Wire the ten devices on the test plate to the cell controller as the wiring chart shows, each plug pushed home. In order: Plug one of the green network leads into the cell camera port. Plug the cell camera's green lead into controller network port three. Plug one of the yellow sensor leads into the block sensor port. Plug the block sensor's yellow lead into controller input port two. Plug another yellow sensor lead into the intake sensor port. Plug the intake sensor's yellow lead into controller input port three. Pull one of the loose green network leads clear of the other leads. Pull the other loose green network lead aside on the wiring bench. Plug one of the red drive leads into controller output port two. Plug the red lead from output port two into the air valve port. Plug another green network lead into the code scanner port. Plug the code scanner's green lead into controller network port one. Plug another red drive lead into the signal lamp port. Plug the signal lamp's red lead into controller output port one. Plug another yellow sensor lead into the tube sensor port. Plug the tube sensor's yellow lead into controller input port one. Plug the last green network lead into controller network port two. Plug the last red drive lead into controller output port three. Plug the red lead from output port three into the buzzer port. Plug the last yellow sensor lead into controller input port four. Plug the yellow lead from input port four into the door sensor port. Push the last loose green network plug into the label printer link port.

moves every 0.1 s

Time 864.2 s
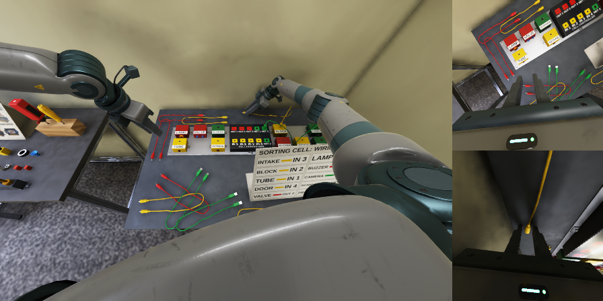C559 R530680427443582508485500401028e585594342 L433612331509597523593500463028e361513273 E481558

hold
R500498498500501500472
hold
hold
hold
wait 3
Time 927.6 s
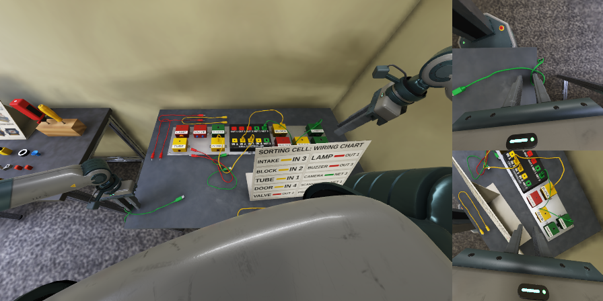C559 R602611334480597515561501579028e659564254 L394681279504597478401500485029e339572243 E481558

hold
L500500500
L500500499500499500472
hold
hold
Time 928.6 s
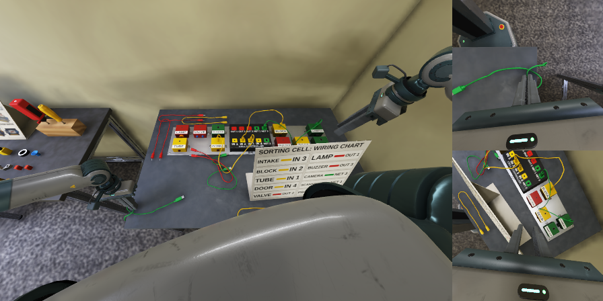C559 R602611334480597515561501579028e659563254 L394681279504598478401500484003e339573242 E481558

L500486499500501500500
L501473499
L501461499500503500500e495478497
L502456498498505500500
L503454499497508500500
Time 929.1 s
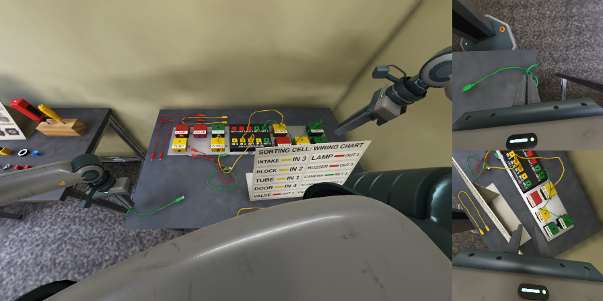C559 R602611334480597515561500579028e659563254 L395671279503598478401500487003e338567241 E481558

L505453499497509500500
L508454499497510500500
L511455498497510500500
L517458498497511500500
L522461498496511500500e507481526
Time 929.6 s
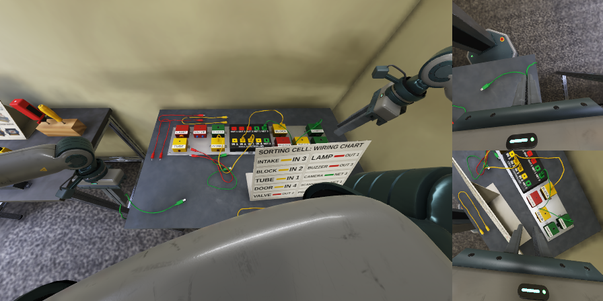C559 R602611335480597515561501579028e659563254 L399651278499597474400500502003e338558244 E481558

L530468498496510500500
L535475498496510500500
L540484498497510500500
L543492497497510500500
L544500497497510500500
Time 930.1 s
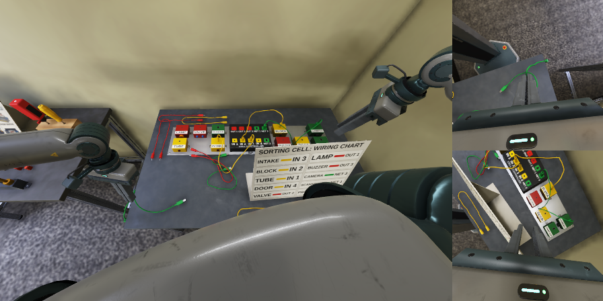C559 R602611334480597515561501579028e659563254 L413641278494595470401500517003e344555261 E481558

L544507497497510500500
L542513498498510500500e535515549
L540518498498510500500e536517546
L538523498498510500500
L536526498498510500500
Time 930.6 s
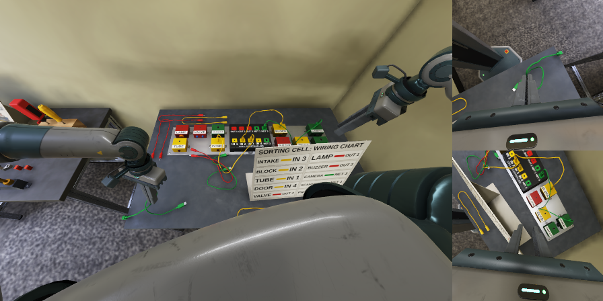C559 R602611334480597515561501579028e659563253 L431647278489594467405500532003e359561282 E481558

L534528498498510500500
L532530499498510500500
L530532499498510501500
L529534499498510501500
L528535499498510501500
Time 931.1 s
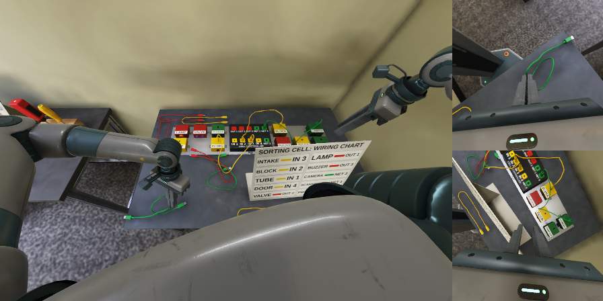C559 R602611334480597515561501579028e659563253 L445660277482592466411500546003e376574295 E481558

L527535499498510501500
L526536499499508501500
L525536499499507500500
L523533499
L519527499
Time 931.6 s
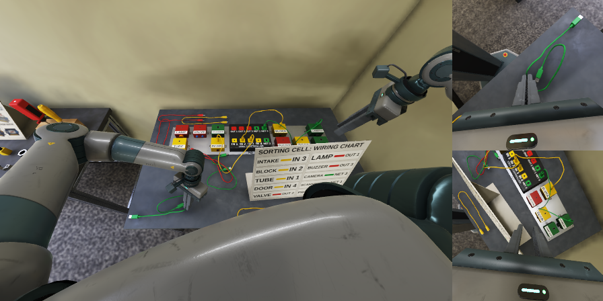C559 R602611334480597515561501579028e659563253 L456676277477591465417500556003e391587300 E481558

L512517499
L506508499
hold
hold
hold
hold
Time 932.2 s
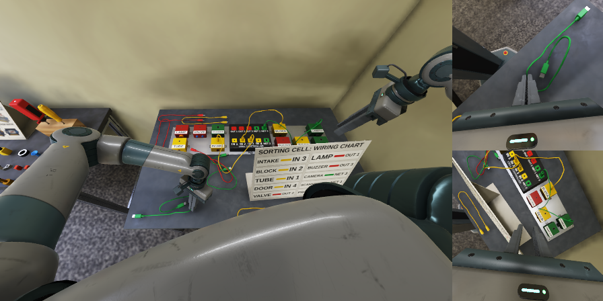C559 R602611334480597515561501579028e659563254 L460680277478591466417501556003e395590301 E481558

L499499499500500500526
hold
hold
hold
L500497500
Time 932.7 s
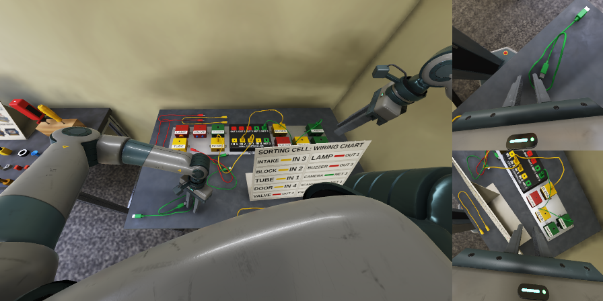C559 R602611334480597515561501579028e659563253 L459680277477591466417501556029e395590301 E481558

L502484502
L504468505500499500500
L506458507501494500500e498472510
L505458508501488500500
L504466507501483500500
